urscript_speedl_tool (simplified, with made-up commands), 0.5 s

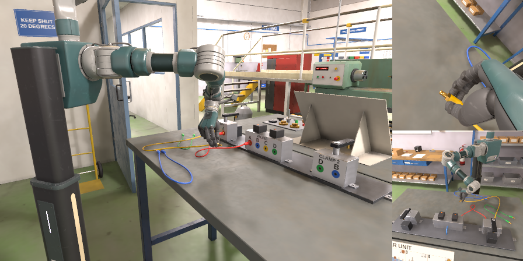R 74 330 1015, 18 98 -6, -46 3 -89, 8, tips 19 34 124, 23 57 125, 7 56 125, -10 43 56, -22 41 52. Base. Camera 415, -1 26 97, 100 2 0

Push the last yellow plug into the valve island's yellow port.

speedl(in_tool([0.052, -0.018, 0.009, 0.27, 0.10, -0.65]), a=5)
rq_move(255)
set_thumb([0.000, 0.000, 0.000])
set_index([0.000, 0.000, 0.000])
set_middle([0.000, 0.000, 0.000])
set_ring([0.000, 0.000, 0.000])
set_little([0.000, 0.000, 0.000])
set_base([0.000, 0.000, 0.000])
